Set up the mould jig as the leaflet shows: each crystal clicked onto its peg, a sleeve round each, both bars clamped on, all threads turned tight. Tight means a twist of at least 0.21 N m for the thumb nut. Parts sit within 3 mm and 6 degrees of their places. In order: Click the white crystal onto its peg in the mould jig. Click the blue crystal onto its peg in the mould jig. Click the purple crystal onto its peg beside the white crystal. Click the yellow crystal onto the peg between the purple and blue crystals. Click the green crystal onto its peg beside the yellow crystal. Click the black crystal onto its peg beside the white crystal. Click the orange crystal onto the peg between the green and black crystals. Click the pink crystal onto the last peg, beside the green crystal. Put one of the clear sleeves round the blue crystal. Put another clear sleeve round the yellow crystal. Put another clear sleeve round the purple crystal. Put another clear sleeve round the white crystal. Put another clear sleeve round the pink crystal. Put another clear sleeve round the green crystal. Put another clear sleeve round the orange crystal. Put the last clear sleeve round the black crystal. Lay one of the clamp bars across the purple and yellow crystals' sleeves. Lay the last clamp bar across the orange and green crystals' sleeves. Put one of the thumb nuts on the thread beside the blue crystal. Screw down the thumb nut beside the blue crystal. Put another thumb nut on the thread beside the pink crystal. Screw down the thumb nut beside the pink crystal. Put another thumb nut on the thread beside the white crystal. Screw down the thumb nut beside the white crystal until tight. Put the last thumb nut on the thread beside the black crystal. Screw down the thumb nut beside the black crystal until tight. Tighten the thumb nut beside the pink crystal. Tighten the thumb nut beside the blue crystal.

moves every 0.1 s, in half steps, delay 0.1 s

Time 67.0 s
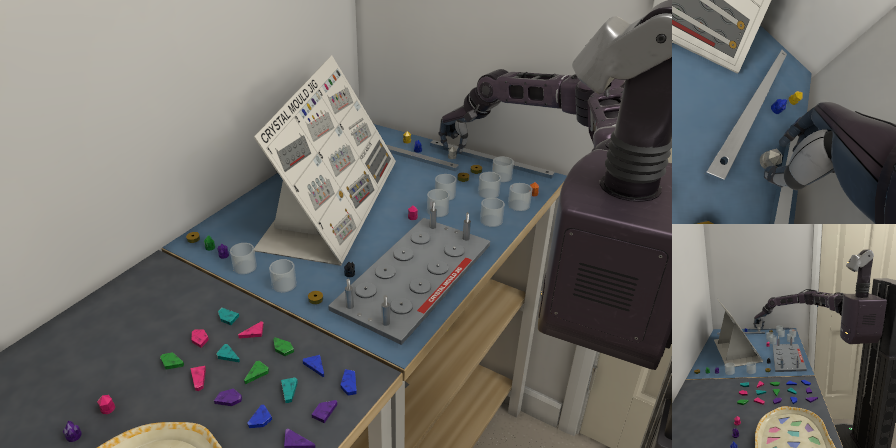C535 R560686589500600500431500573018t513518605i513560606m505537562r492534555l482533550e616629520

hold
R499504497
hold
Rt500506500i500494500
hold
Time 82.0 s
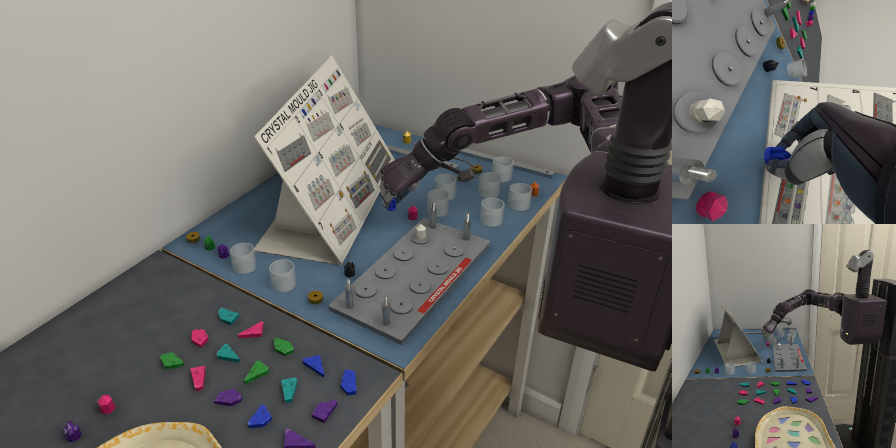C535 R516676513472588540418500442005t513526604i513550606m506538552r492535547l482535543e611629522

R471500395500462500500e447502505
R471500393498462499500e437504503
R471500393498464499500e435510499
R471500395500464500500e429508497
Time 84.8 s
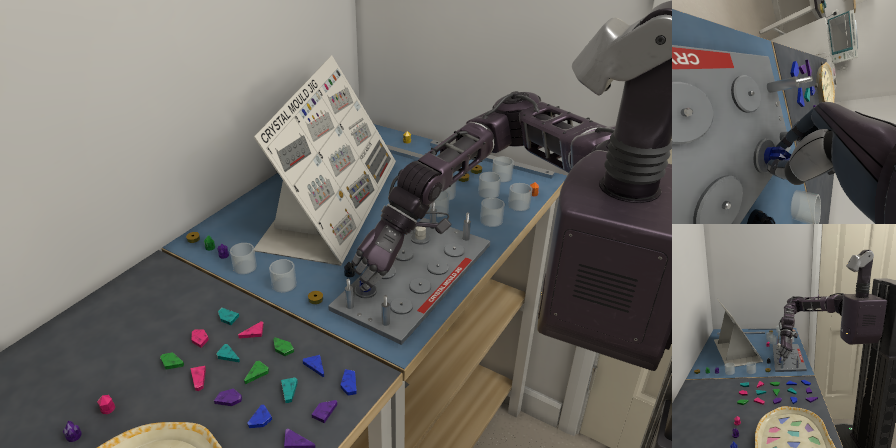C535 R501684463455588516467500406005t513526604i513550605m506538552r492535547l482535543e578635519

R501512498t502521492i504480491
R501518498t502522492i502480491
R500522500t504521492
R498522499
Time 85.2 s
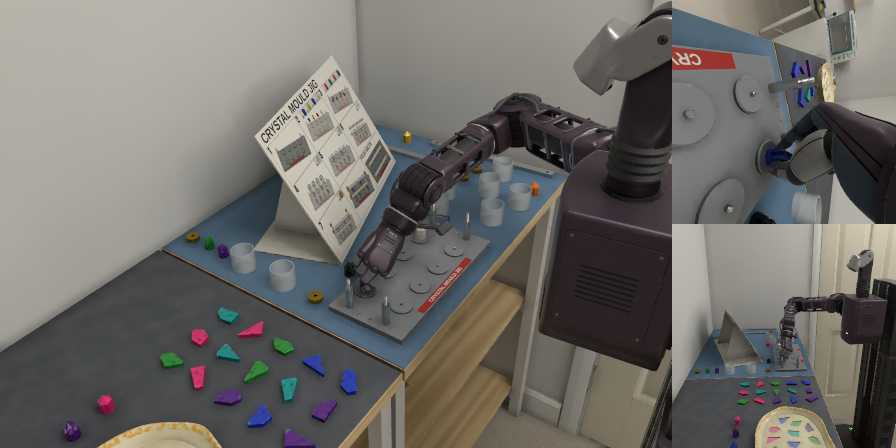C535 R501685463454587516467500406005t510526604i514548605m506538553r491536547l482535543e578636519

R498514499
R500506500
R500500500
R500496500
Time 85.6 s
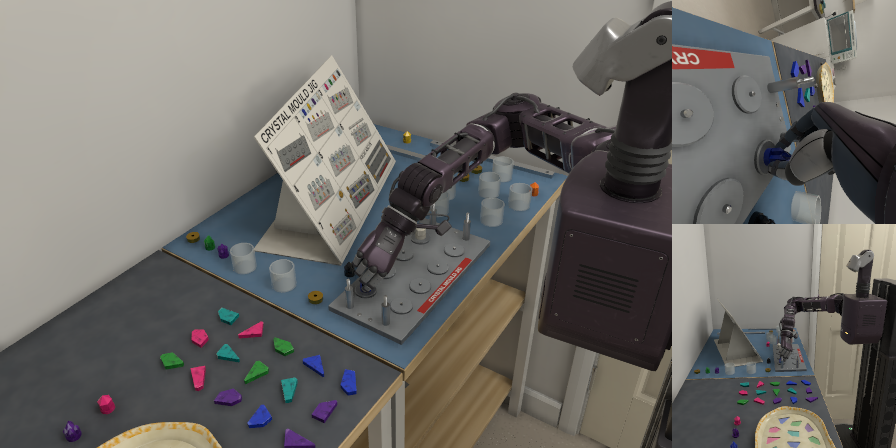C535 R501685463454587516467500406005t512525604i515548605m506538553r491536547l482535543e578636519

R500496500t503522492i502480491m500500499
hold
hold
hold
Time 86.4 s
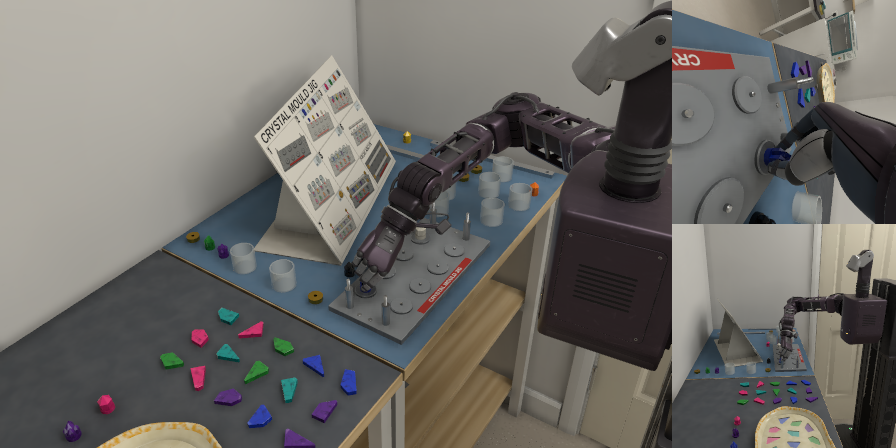C535 R501685463455588516467500406005t512525605i513548605m506538552r491536547l482535543e578636519

Rt501519494i503483493
R500498500t500508498i501493498
R500496500t500499500i500501500
Rt499497500i498502500
Rt500495499i499504499
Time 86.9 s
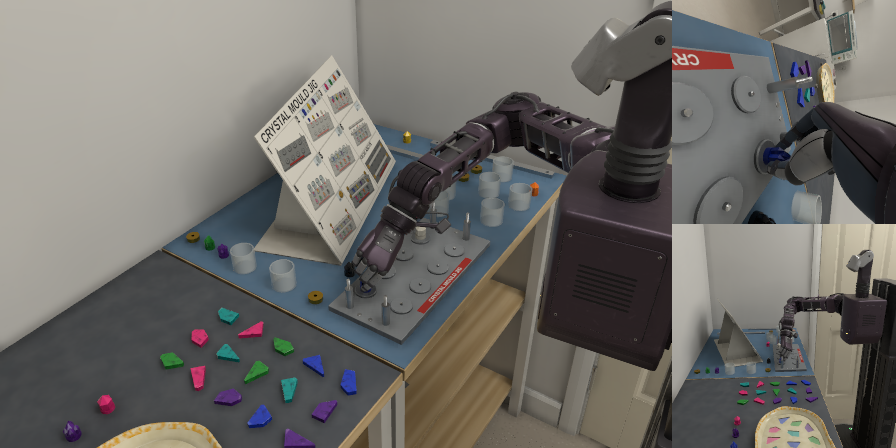C535 R501684463455588516467500406007t512524605i514549606m506538552r491536547l482535543e578635519

Rt500494499i499508499m500499504r500500501l500500502
R499498497t501497500i499509499m500499503r500498505l500499502
Rt501500500i499506500m499499506r500499504l501498505
Ri500502501m499500505l500499503
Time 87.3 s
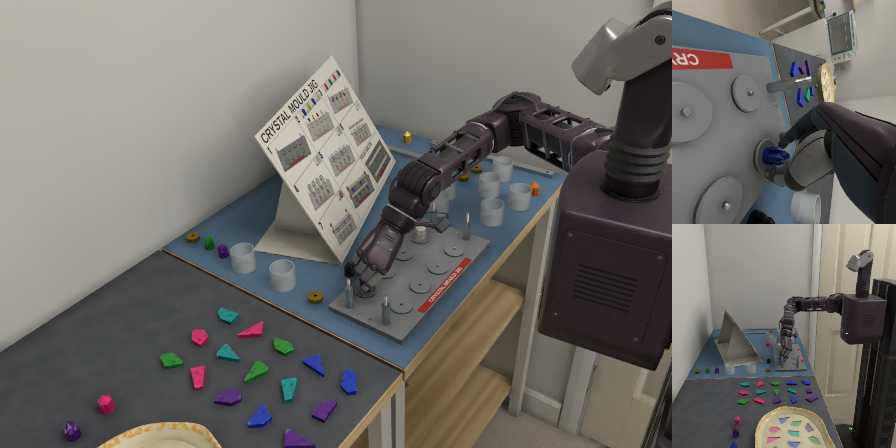C535 R501684463455588516467500406016t512519604i513558605m506537555r491535550l482534544e578635519

Rm499500505r500498503
R501498498500502500500i500499500m500500504r500498503l500500501
R501486498500514500500l501500501
R501474498500528500500t500497501i500502500l501500501
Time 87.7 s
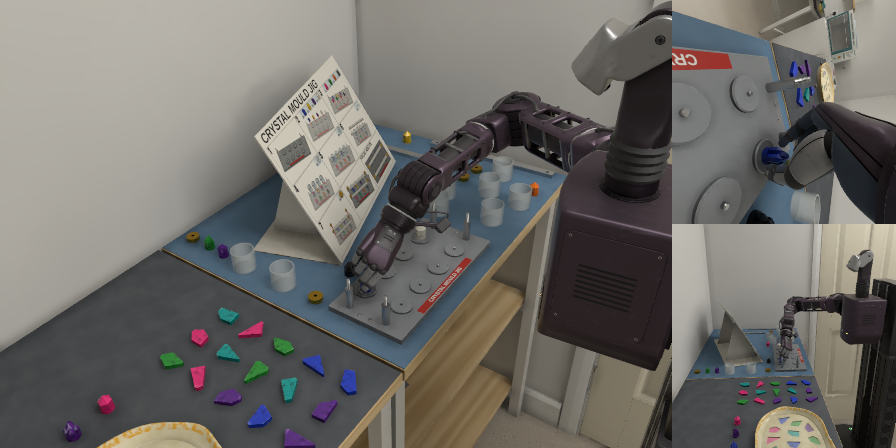C535 R501684463455588516465500406014t513521604i513558605m505537561r491533554l481533547e578635519

R498464499500536500500t500497500m500500501r500501501l501500501
R500460500502538501500t500498500l500500501
R500460504502540501500l500500501
R500462509500540500500l500500502
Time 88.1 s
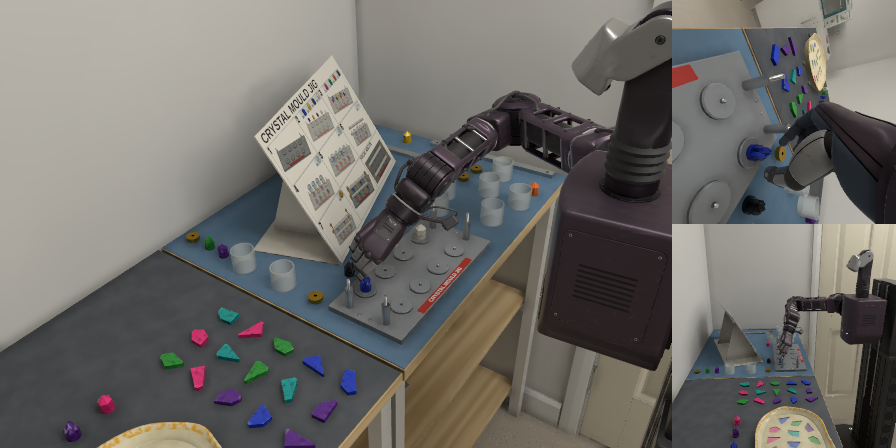C535 R501676464461588528443500418018t513518604i513560606m505536562r491533555l482533549e577635519

R501466513500538500500r500500501
R503468519500538500500
R505474524500540500500
R506478527502538501500e497480503
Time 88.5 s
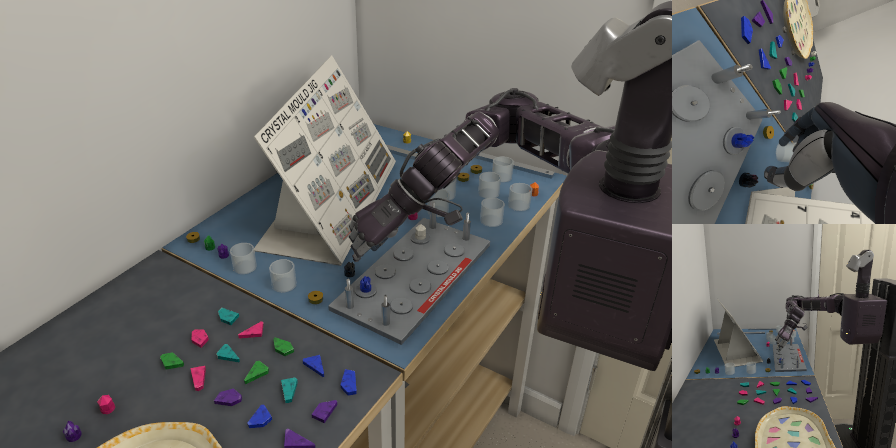C535 R502669468470588537422500437018t513518604i513561606m505536562r491533556l482533550e575634519

R506484531502538501500e494470499
R505490533500540500500e494466499
R507494534500540500500e496468500
R507496534500538500500e497468501
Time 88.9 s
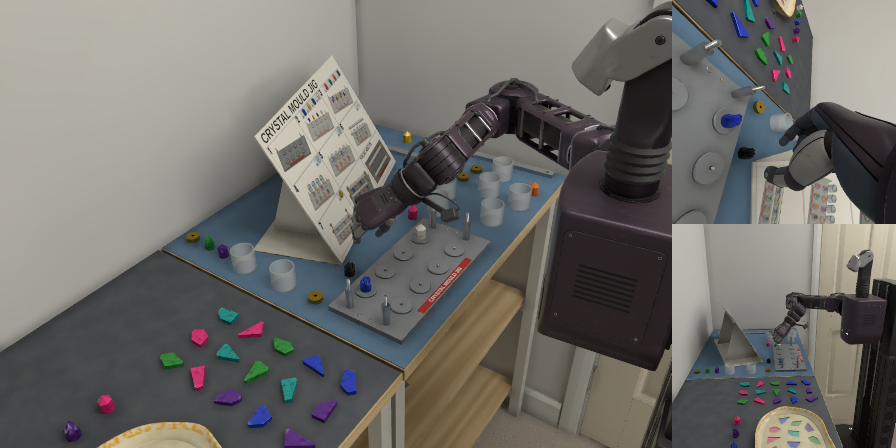C535 R504667475481588544408500461018t513518604i513561606m505536562r491533556l482533550e574629519

R507498534501538498500e494472499
R505500533501538498500e489454495
R505502533501538498500e488434492
R506500536502538501500e488426488
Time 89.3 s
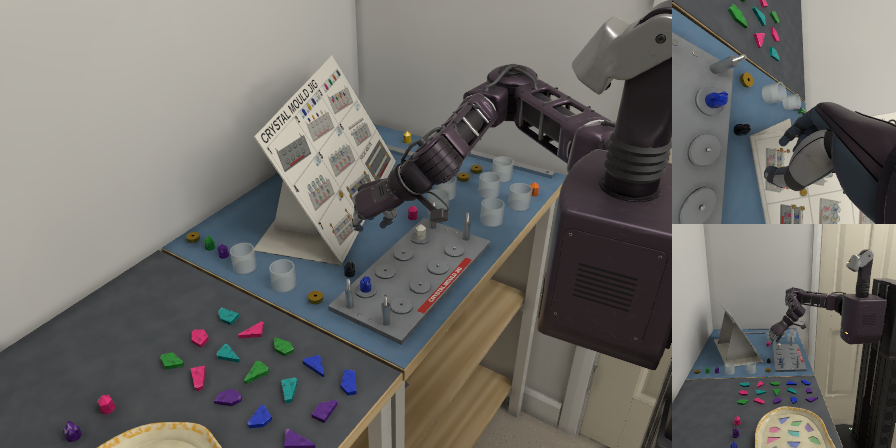C535 R505667483494588547401500488018t513518604i513561606m505536562r491533556l482533550e573621519

R506496536502538501500e489428486
R506498536500538500500e487434481
R506500536501538498500e485442480
R507498534501536498500e487450481
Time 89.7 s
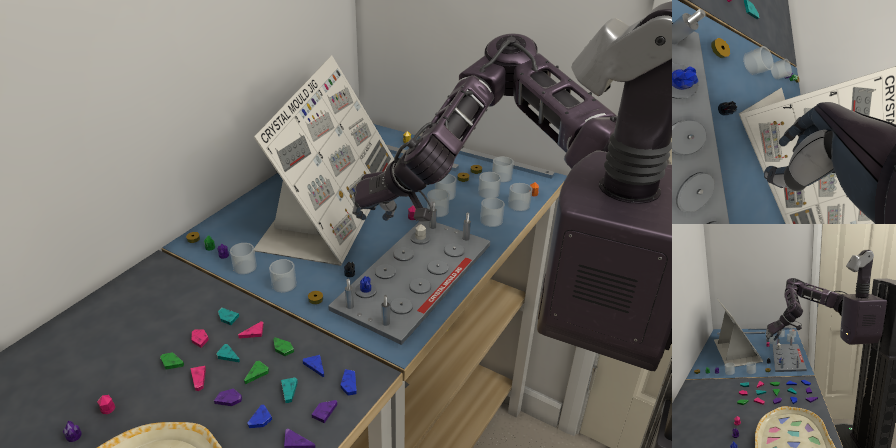C535 R507667491507588547401500516018t513518604i513561606m505536562r491533556l482533550e570607516

R504498521500526500500e491468487
R500498509
R500498500
hold
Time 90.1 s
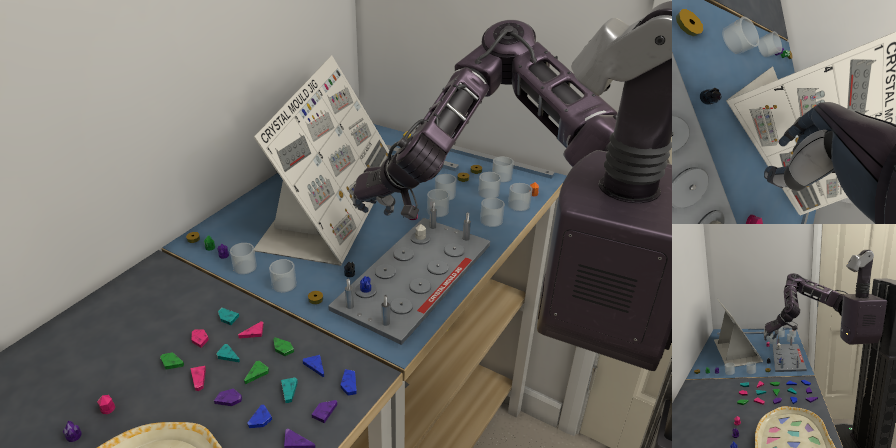C535 R508667495514588545405500530018t513518604i513561606m505536562r491533556l482533550e568600513

hold
B500502507
B501505520
B502508537
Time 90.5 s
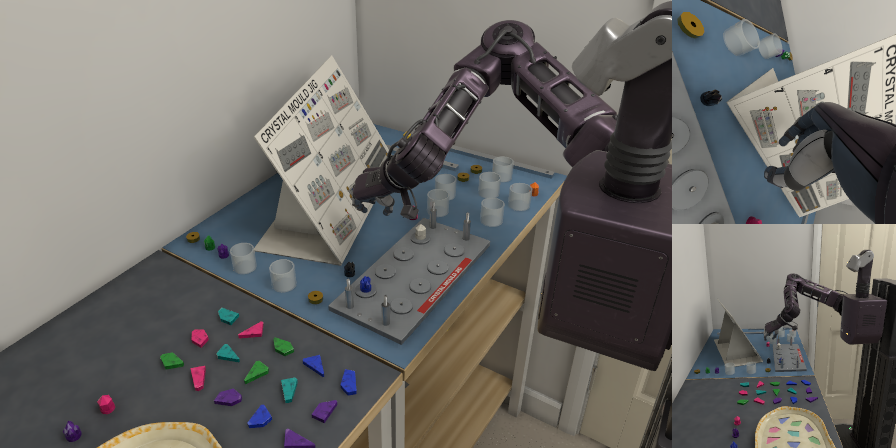C535 R507666494514588546404500529018t513518604i513561606m505536562r491533556l482533550e567600512

B503511552
B503514562
B504516568
B504516570
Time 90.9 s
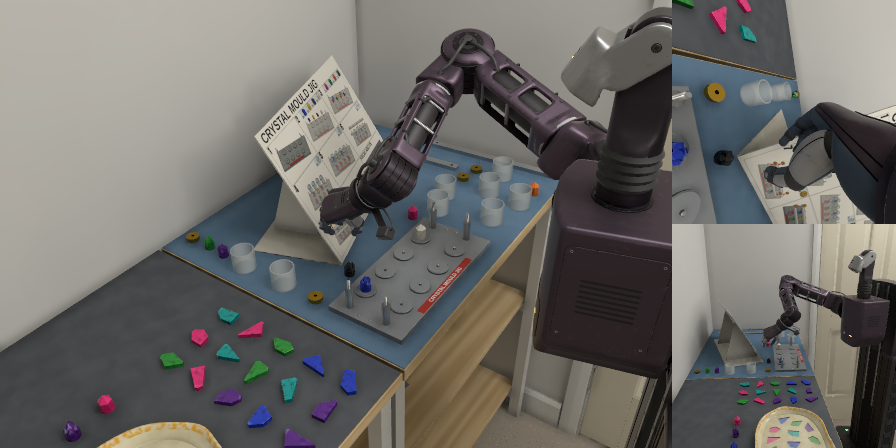C535 R489667476506588547401500513018t513518604i513561606m505536562r491533556l482533550e549600505

B503515566
B503514559
B503511549
B502507533
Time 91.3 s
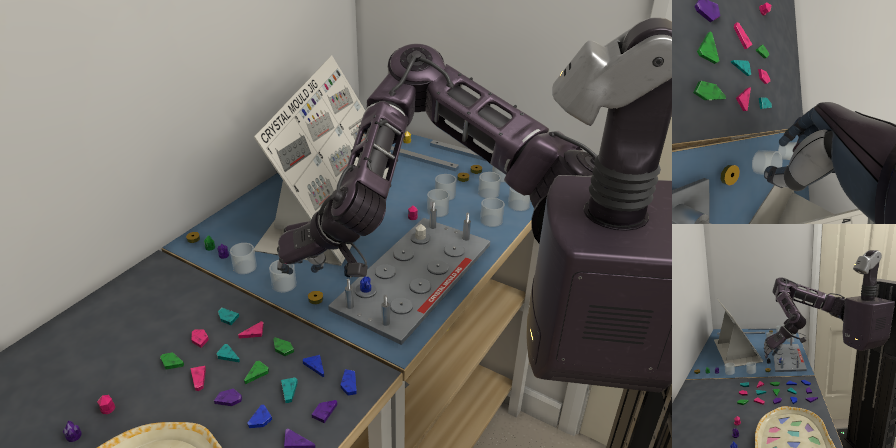C535 R473666450497588548400500495018t513518604i513561606m505536562r491533556l482533550e525600490

B500503515
hold
hold
hold
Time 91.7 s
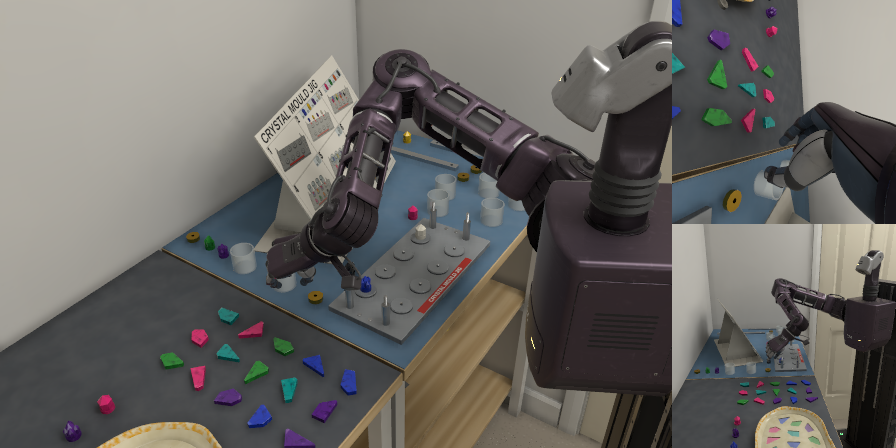C535 R470666445495588547400500490018t513518604i513561606m505536562r491533556l482533550e519600484

hold
hold
hold
hold
R488498517494512499500e507492503
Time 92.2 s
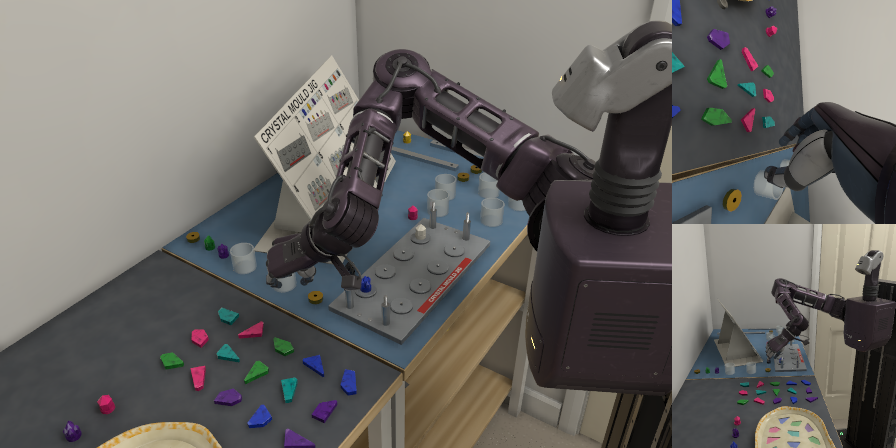C535 R470666445495588547400500490018t513518604i513561606m505536562r491533556l482533550e519600484

R473498536487526501500e511486505
R466498546482534501500e513484506
R468498547482534501500e512486503
R468498547484532502500e510496507
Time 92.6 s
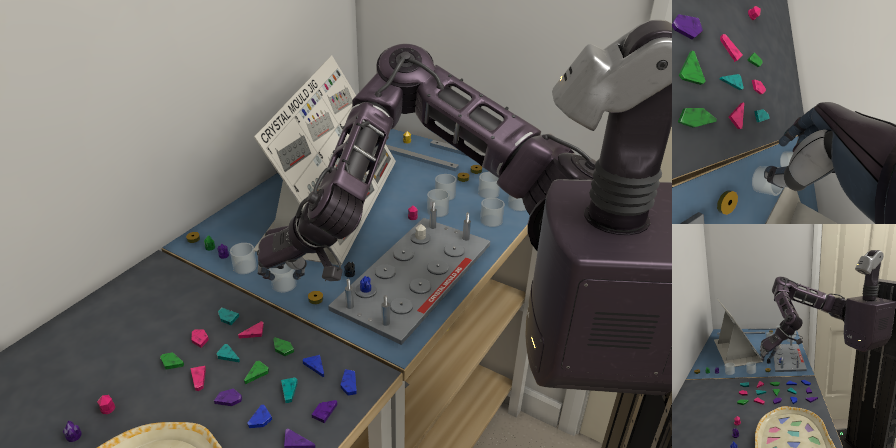C535 R466666451502591541400500505018t513518604i513561606m505536562r491533556l482533550e521598485

R466496546485532504500
R469498545485532504500
R469500545484534506500
R469498545483534508500
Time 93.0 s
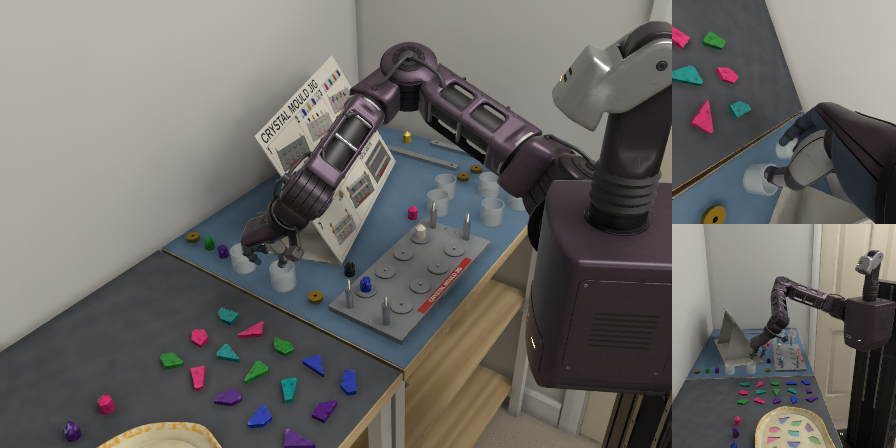C535 R459666460509596528404500529018t513518604i513561606m505536562r491533556l482533550e522598487

R469498545485532509500
R468498547487532509500
R471498546487532509500
R471498544487532509500
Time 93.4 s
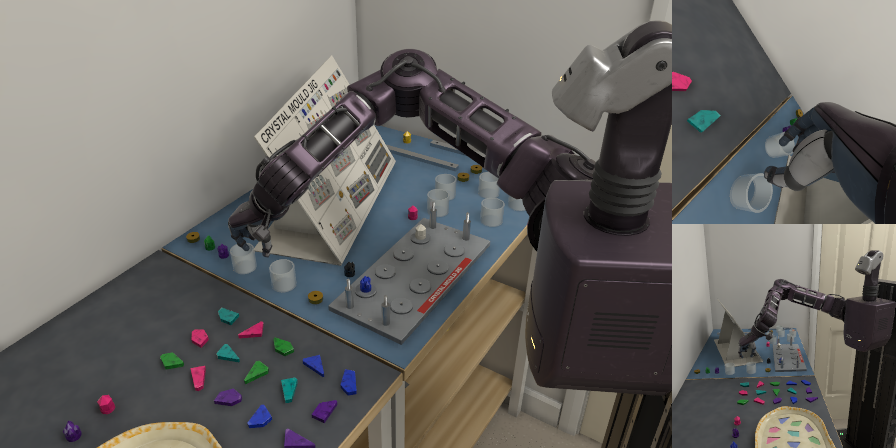C535 R452666470509599515414500551018t513518604i513561606m505536562r491533556l482533550e522602488

R471498546486534511500
R469498545488534512500
R469498545490532513500
R471500544492532514500
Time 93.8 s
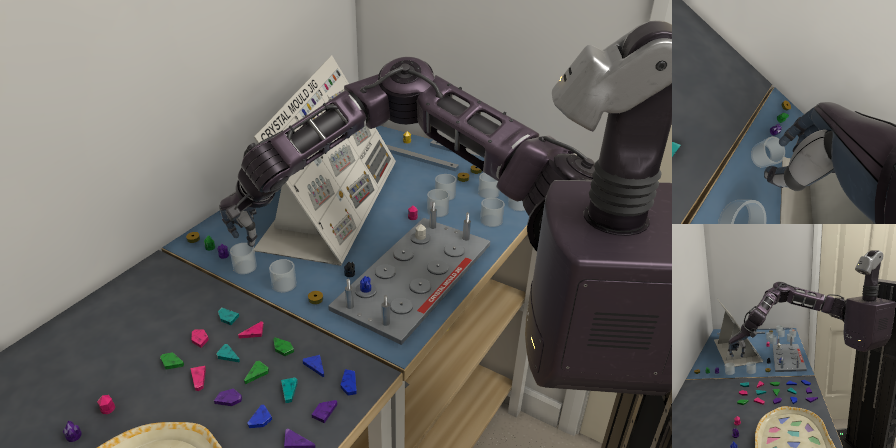C535 R445666480504600503429501570018t513518604i513561606m505536562r491533556l482533550e521605489

R471498544491532516500
R472498542491532516500
R471500544491532516500
R472506542493534515500
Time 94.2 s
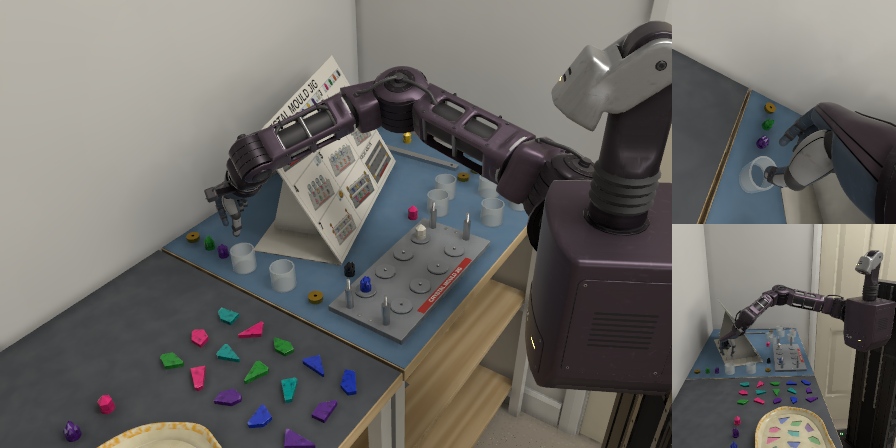C535 R438666489494600496447500585018t513518604i513561606m505536562r491533556l482533550e519609488

R475514541495534515500
R478526534496532518500
R483536528496532518500
R491542516497532516500
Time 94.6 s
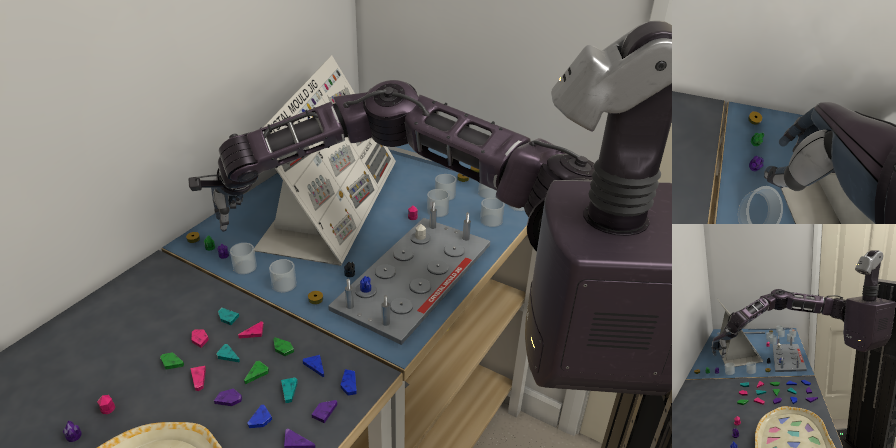C535 R432670498481598494469500595018t513518604i513561606m505536562r491533556l482533550e515614485

R497542507498528514500e486522487
R499526502500516509500
R501508498
hold
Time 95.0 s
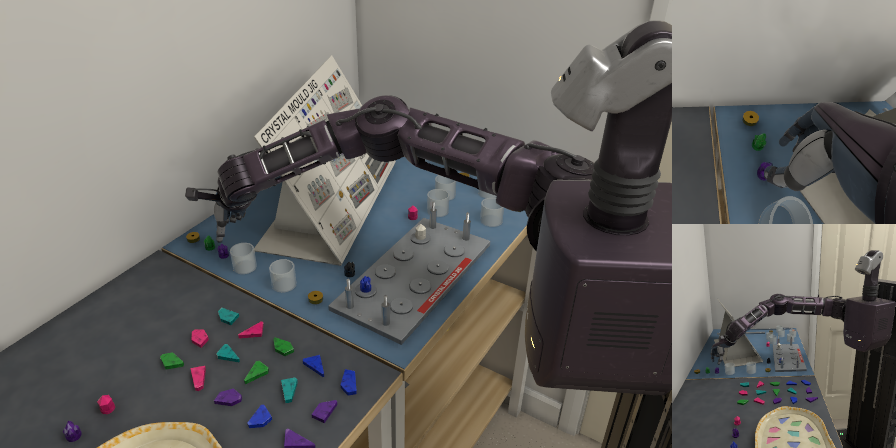C535 R430678501471596496487500599018t513518604i513561606m505536562r491533556l482533550e513618482

R503498499500500500500
R503500499
R502510496
R501524492
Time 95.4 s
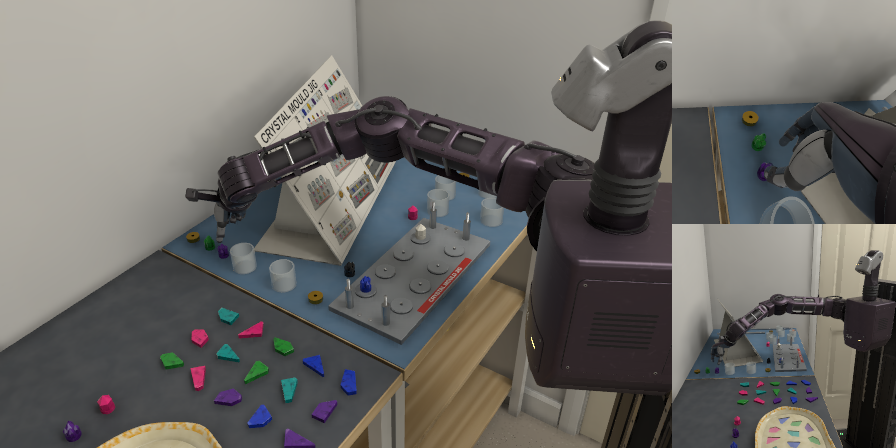C535 R430678501471596496487500599018t513518604i513561606m505536562r491533556l482533550e513619482

R501534494
R502538496
R503536497
R502526496
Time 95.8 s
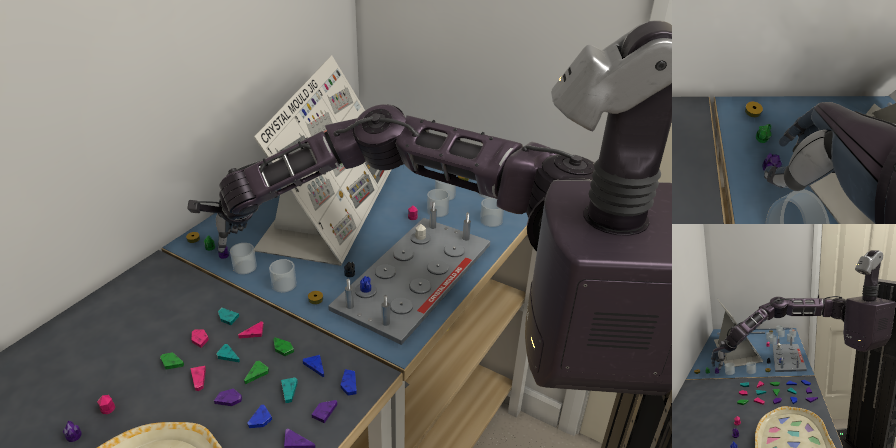C535 R430685500471596496487500599018t513518604i513561606m505536562r491533556l482533550e512622481

R502514496
hold
hold
Rt500504500i500494500
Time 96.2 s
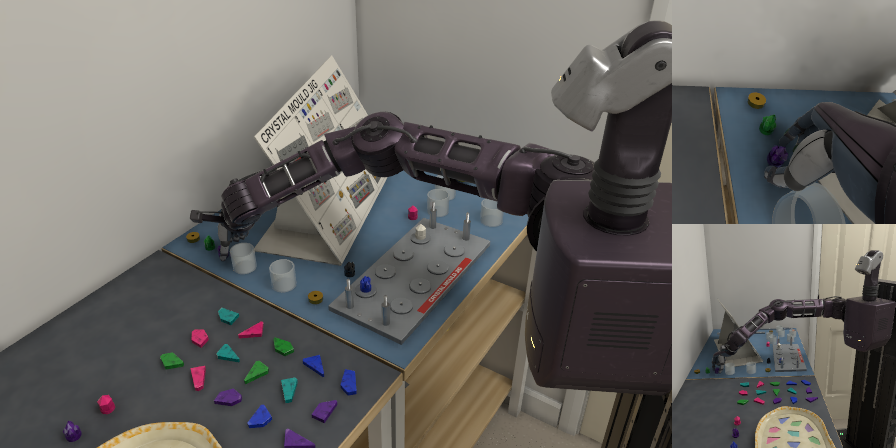C535 R430689500471596496487500599018t513518604i513561606m505536562r491533556l482533550e511625481

hold
Rt500504500i500494500
Rt500504500i500494500
Ri500494500
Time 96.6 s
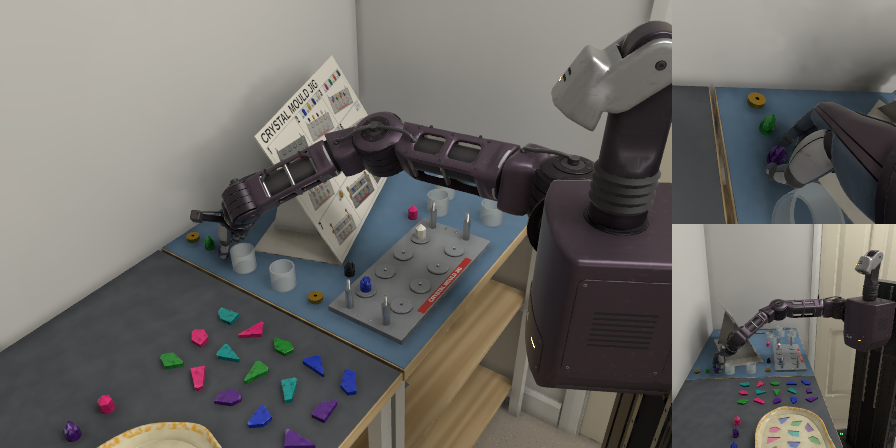C535 R430689500471596496487500599011t513522604i513555606m505536562r491533556l482533550e511625481

Rt500503500i501494500
Rt500501500i500496499
Rt500506498i501493497m500500499r500500498l500500499
Rt501511497i502489496m500500497l501500498
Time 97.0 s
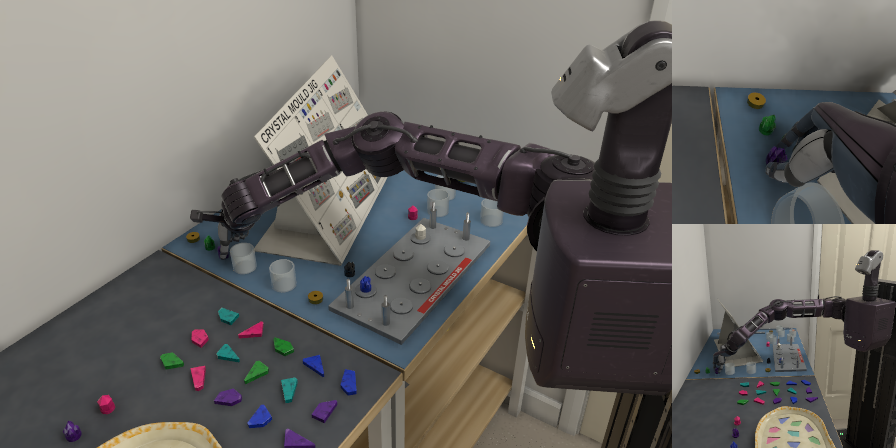C535 R430689500471596496487500599009t513523605i513551606m505536562r491533556l482533550e511625481

Ri502490497r500500497
Rt501512497m500500497l501500498
Ri501490497m500500497r500500498l501500498
Rt501511497r500500498
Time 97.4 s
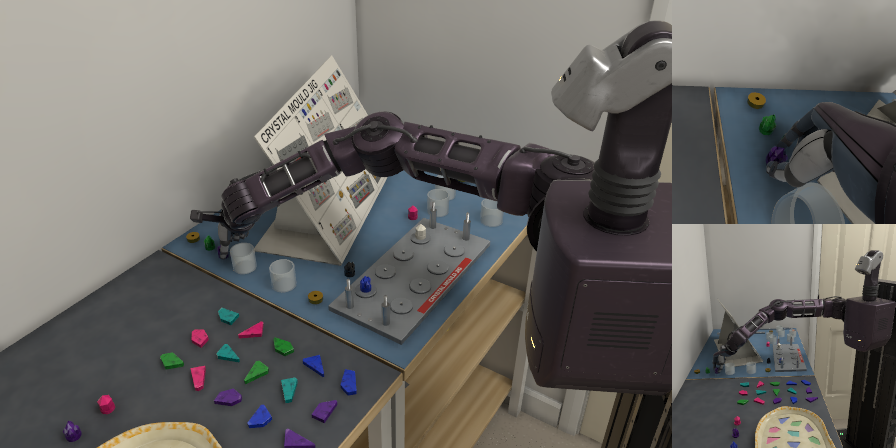C535 R430689500471596496487500599007t513524604i514551606m505537559r492533553l482533548e511625481

Rm500500497r500500498l500500498
hold
Rm500500497r500500498l500500498
hold
Rm500500498r500500498l500501498
hold
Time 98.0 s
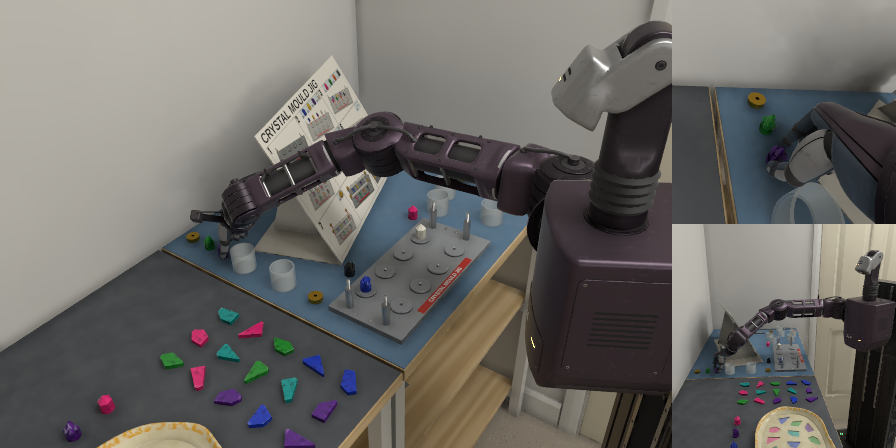C535 R430689500471596496487500599007t513524604i513551606m505537554r492533550l482533545e511625481

hold
R503466499m500501499r500501499l500501499
R503436497500496500500
R504426495499484502500e522452523
R506438492500472500500
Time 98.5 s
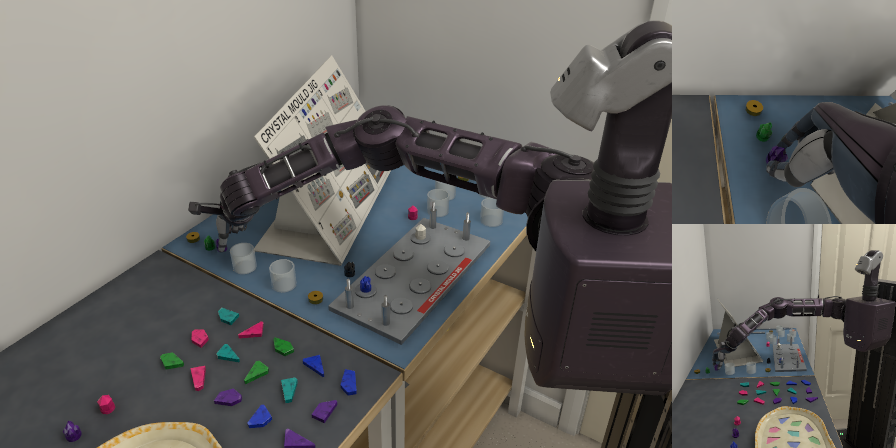C535 R431682500471596496486500599007t513524604i513551606m505538553r492534548l482535543e513621482

R508448486500464500500r500501499
R514454480500460500500
R521462472500460500500
R525470465500460500500
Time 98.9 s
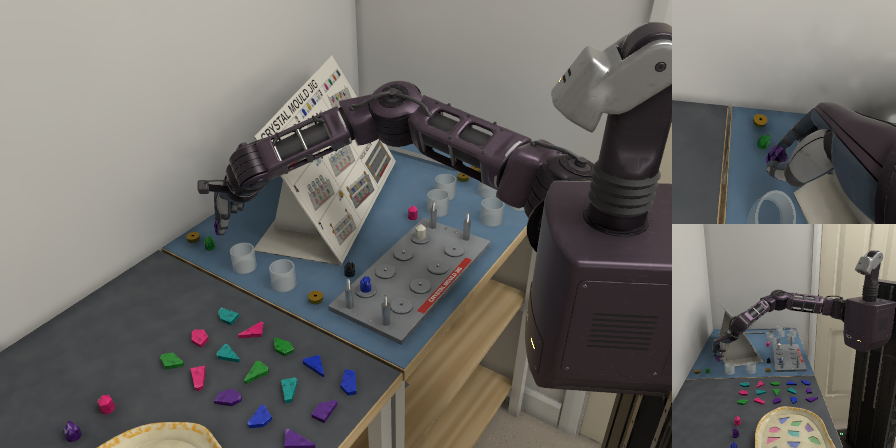C535 R432671497472596489463500593008t513524604i513551606m505538553r492535548l482535543e519614489

R525476459500460500500
R528482458498460499500r499501499
R530490459498462499500
R531494459498462499500e534494522
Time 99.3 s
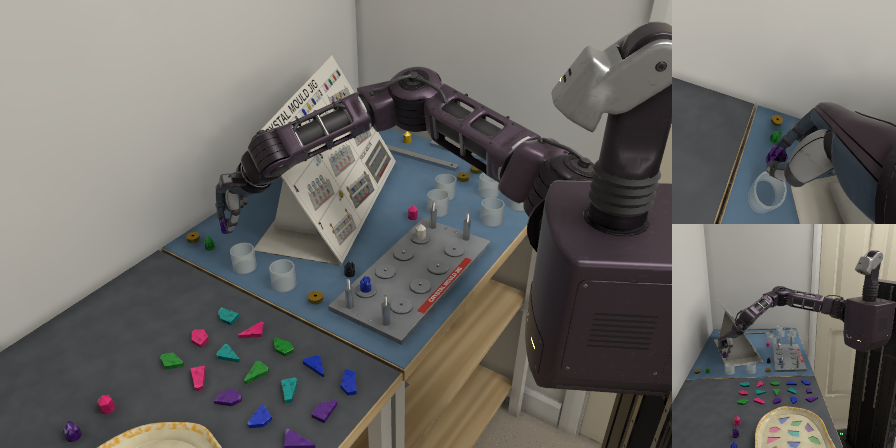C535 R437666489477596482438500579008t513524604i513551606m505538553r492535547l482535543e527611495

R531496459500460500500e533492519
R531498459500460500500e533498519
R533498460500460500500
R535498461498462499500
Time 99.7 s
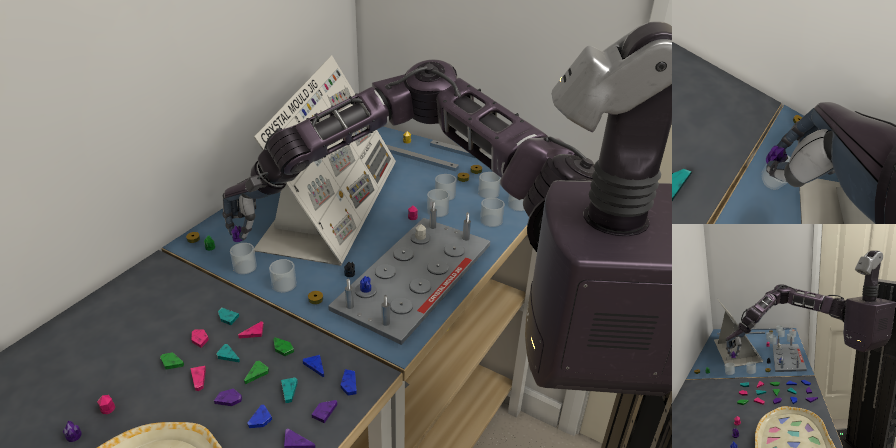C535 R444666481483596476419500558008t513524604i513551606m505538553r491536547l482535543e534610499

R539498463498462499500
R538498464500460500500
R539498467500460500500
R541498468498460499500
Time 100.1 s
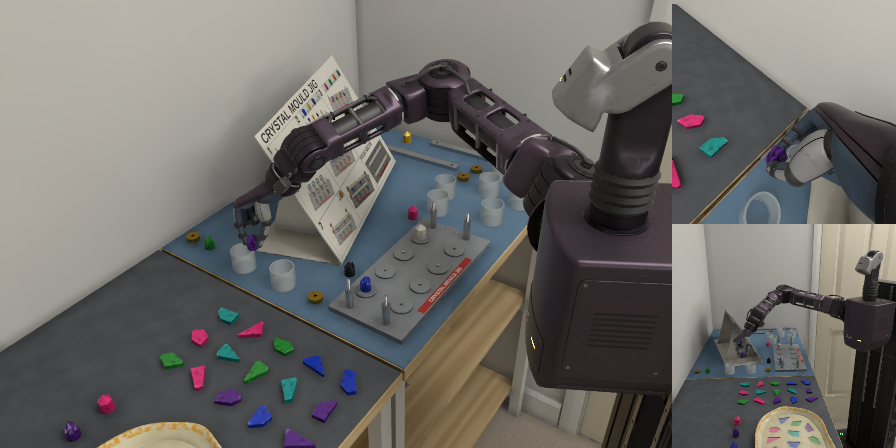C535 R452666474490596473406500534008t513524604i513551606m505538553r491536547l482535543e540612503

R544500471498462499500
R545500474500460500500
R546498475500460500500
R546498477500460500500
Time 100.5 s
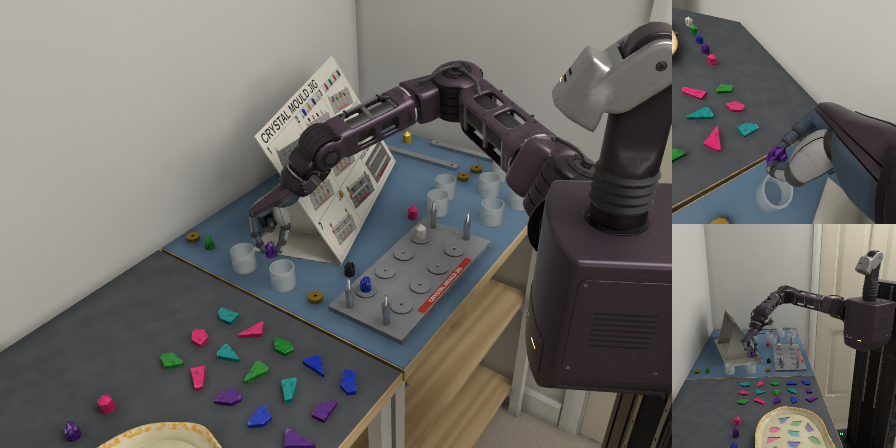C535 R461666468498596471400500506008t513524604i513551606m505538553r491536547l482535543e546614506

R547500479501460498500
R548500482501460498500
R549500483498460499500e521508507
R550498485498460499500e525502507
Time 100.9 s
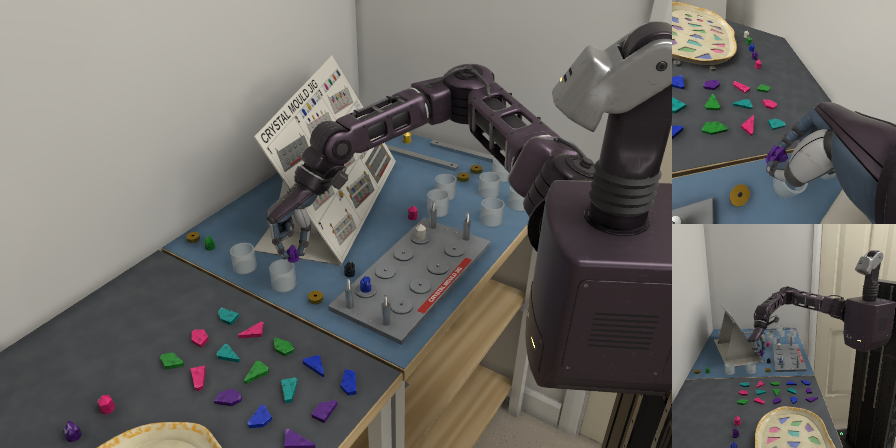C535 R470666464507596472403500477008t513524604i513551606m505538553r491536547l482535543e551616508

R550500487500460500500e524504506
R549500489500460500500
R549498489500460500500
R551500490501462498500
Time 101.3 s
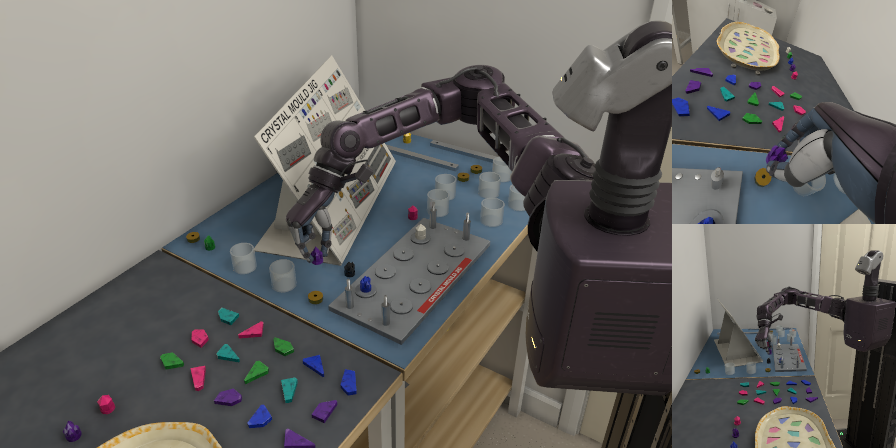C535 R481666462514596474413499451008t513524604i513551606m505538553r491536547l482535543e556617509

R550500492501462498500
R550500492501460498500
R549498494500462500500
R543498493500466500500
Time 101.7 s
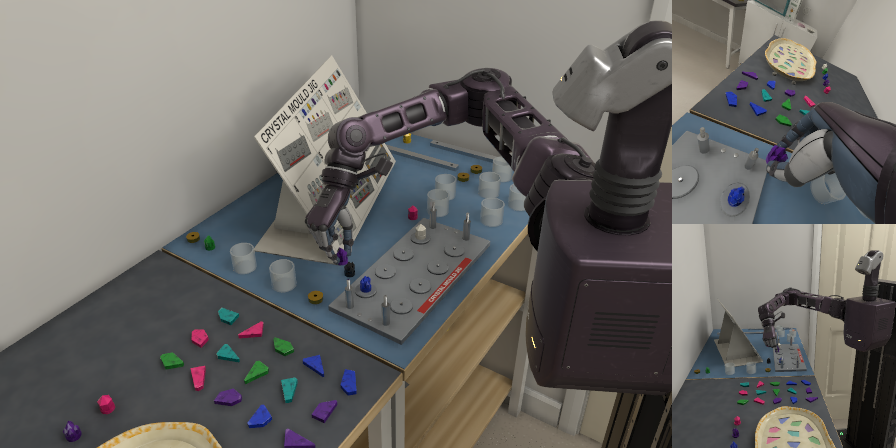C535 R492666461521596480430500428007t513524604i513551606m505538553r491536547l482535543e559619510

R528500495498478499500
hold
hold
R499498497501500498500
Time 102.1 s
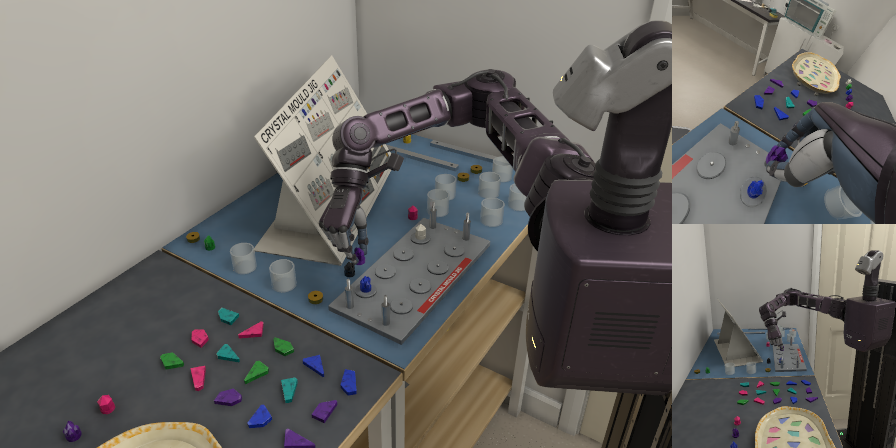C535 R498666460524596482443499418007t513524604i513551606m505538553r491536547l482535543e561620510

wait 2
R501500498
hold
R501502498
hold
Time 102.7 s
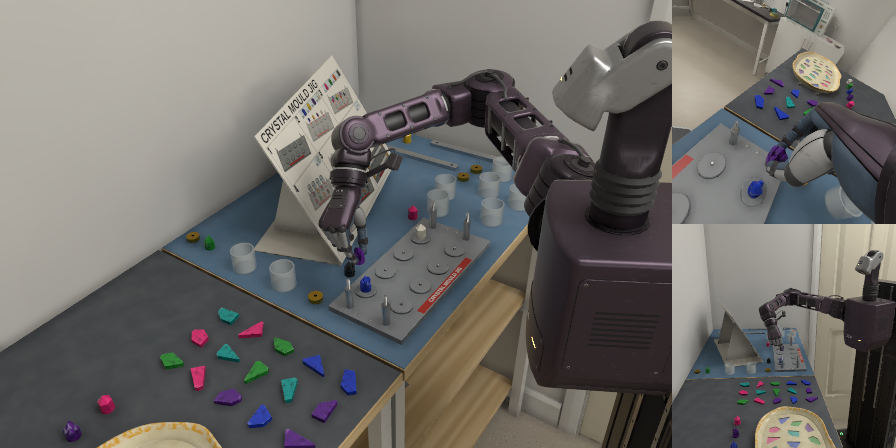C535 R498666460524595483443500418007t513524604i513551606m505538553r491536547l482535543e561620510

hold
hold
B498496499
B493486497
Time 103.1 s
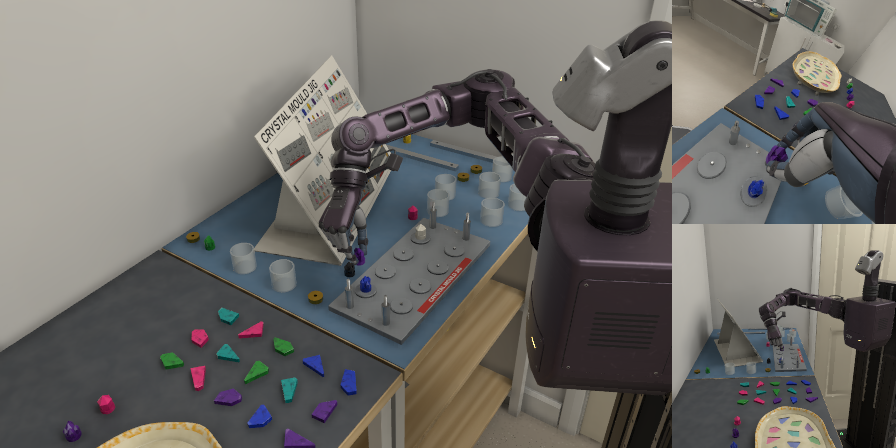C535 R498666460524595483443500418007t513524604i513551606m505538553r491536547l482535543e561620510

R502500501 B486472494
B480460491
B476454490
B476453489
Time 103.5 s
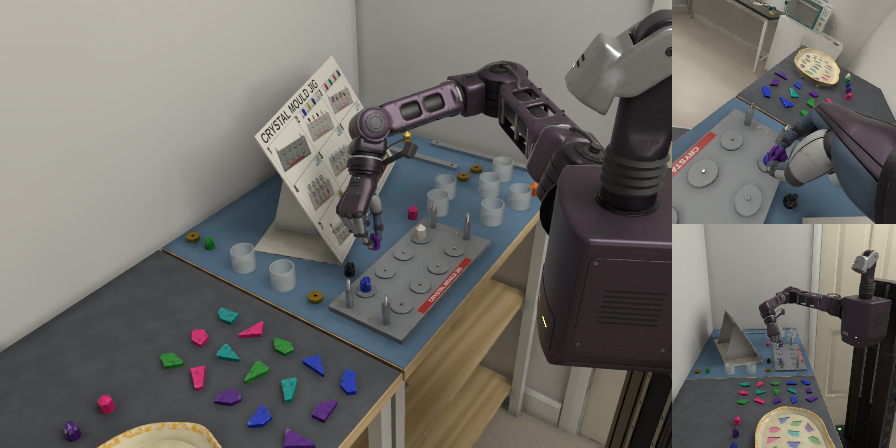C535 R507666473524595482441500419007t513524604i513551606m505538553r491536547l482535543e569620520

B479458491
B484468493
B491483496
hold
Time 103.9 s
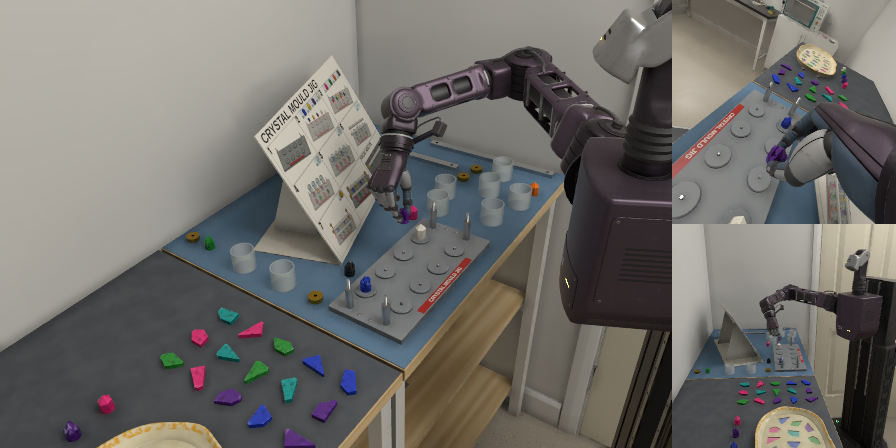C535 R521666491523595481439499421007t513524604i513551606m505538553r491536547l482535543e584620536

hold
hold
hold
hold
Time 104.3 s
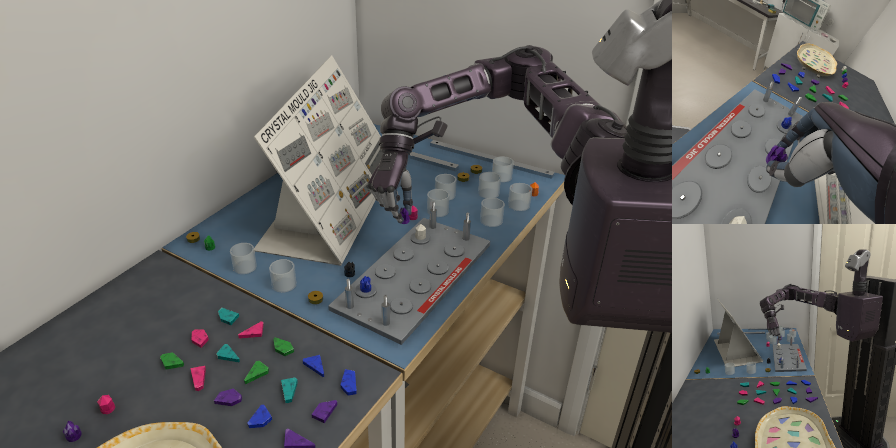C535 R520666490524595482439500421007t513524604i513551606m505538553r491536547l482535543e585620537

hold
hold
R499502497
R500516496
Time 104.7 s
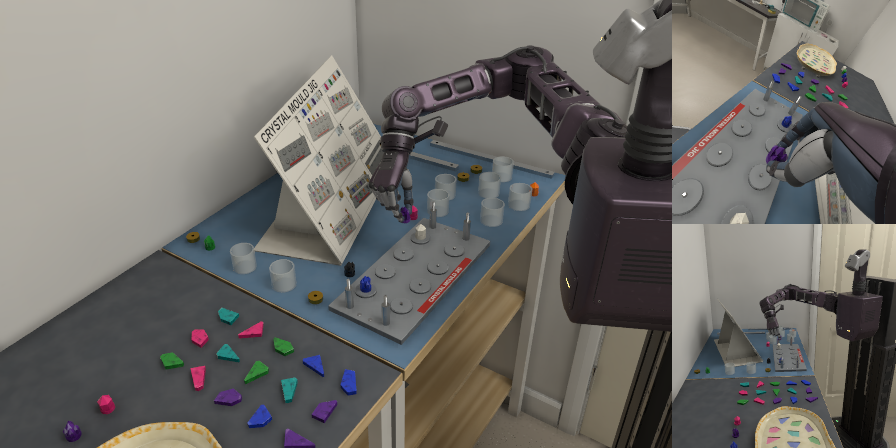C535 R520666490524595481439500421007t513524604i513551606m505538553r491536547l482535543e585620537

R501534494
R501546494
R502550496
R501548498
